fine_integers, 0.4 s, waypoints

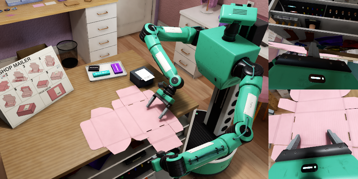R 610 116 887, 70 13 -70, 18 -98 0, 100. L 751 370 856, 1 -72 -69, 100 2 -1, 0. Base. Camera 1169 932 1864, -35 -68 -64, -90 44 3
61013,11603,88738,-28232,-2574,-11788,9996,75129,37047,85586,17210,17722,-7459,0,0,0,0

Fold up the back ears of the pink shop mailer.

60855,10941,86588,-28453,-1960,-11838,9996,75198,36432,84894,17137,17777,-7432,0,-26,-3,-6
